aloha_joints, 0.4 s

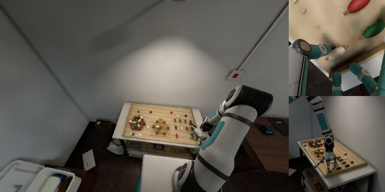R joints 33 46 116 0 18 57, 430 -245 63, 0 0 -100, -1 -100 0, 48, tips 0 -32 147, 113 -37 129, 19 26 147, -19 26 146, -113 -37 129. Torso joints 785. Base. Camera 23 194 954, 70 7 -71, 10 -99 0
[0.584, 0.807, 2.025, -0.007, 0.307, 1.002, 0.30, 0.000, -0.032, 0.147, 0.113, -0.037, 0.129, 0.019, 0.026, 0.147, -0.019, 0.026, 0.146, -0.113, -0.037, 0.129, 0.785, 0.000, 0.000, 0.000]

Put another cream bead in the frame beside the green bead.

[0.580, 0.830, 2.015, -0.007, 0.294, 1.006, 0.27, 0.000, -0.029, 0.147, 0.112, -0.037, 0.130, 0.016, 0.022, 0.147, -0.017, 0.023, 0.147, -0.113, -0.036, 0.129, 0.785, 0.000, 0.000, 0.000]
